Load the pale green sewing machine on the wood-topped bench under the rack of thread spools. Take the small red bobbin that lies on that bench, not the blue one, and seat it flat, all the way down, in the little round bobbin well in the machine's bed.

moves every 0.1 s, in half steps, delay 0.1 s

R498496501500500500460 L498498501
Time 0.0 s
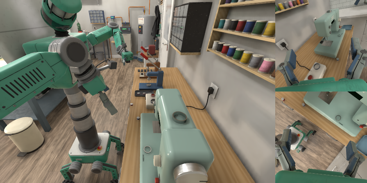C531 R473566349535590526536513408116e403541271 L493565460545514412411502455116e443524581

R506498508500500500460
R519500520500498497460
R535506536499498496500
R548510549501498494460
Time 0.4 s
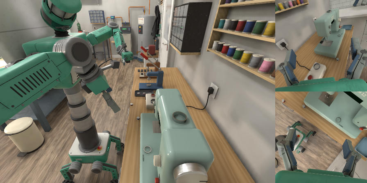C531 R476566351535590527537513408092e407542272 L493565459545514412411502455116e443523581

R557514560499496493460
R561520571501496492474 L497496503
R558526580501496492500
R551532585501496492500e599534545
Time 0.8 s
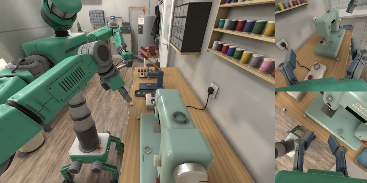C531 R488571364538588528540511409038e426545277 L493565459545514412411502455116e443523581

R544536588501496489500
R537540589501496489500
R530540590501496489500
R521544589501496492500e572540565
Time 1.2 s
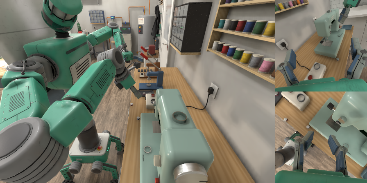C531 R498580383543585529543509410038e446551288 L493565460545514412411502455116e442524581

R514548589501496492500
R508552589502496490500
R500554588502496490500
R493554586501496492500
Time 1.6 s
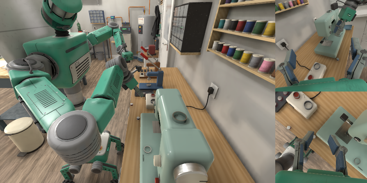C531 R501591402547583531547507412038e461559302 L493565460545514412411502455116e443523581

R486556584501496492500e538552572
R479558582502496490500e529558570
R471558578502496490500e523554572
R466558575500496490500e517556571
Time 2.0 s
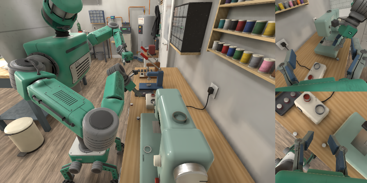C531 R498603421551579533550504413038e469569317 L493565460545514412411502455116e443523581

R457560571501496492500e510556569
R452562568501496492500e504556564
R446562560501496492500
R440562549501496492500
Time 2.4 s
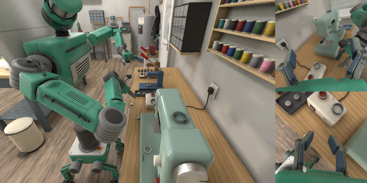C531 R489617436555576534552501415038e472581332 L493565460545514412411502455116e443523581

R443558534502496493500
R453552518
R467540501
R482528491
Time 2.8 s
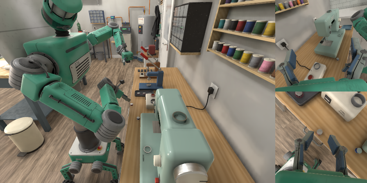C531 R478630443557574536554500416038e469592341 L493565460545514412411502455116e443523581

R491516489
hold
hold
hold
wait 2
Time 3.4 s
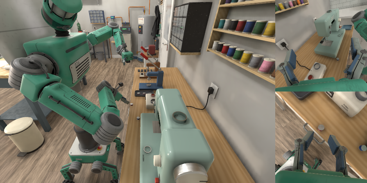C531 R477633442557574536554500416038e467594340 L493565460545514412411502455116e443523581

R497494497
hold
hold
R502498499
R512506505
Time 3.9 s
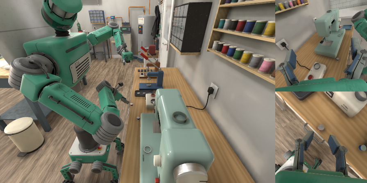C531 R477633441557574536554500416038e467594340 L493565460545514412411502455116e443523581

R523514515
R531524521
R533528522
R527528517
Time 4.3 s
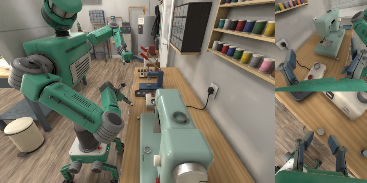C531 R482636445557574536554500416038e467594342 L493565460545514412411502455116e443523581

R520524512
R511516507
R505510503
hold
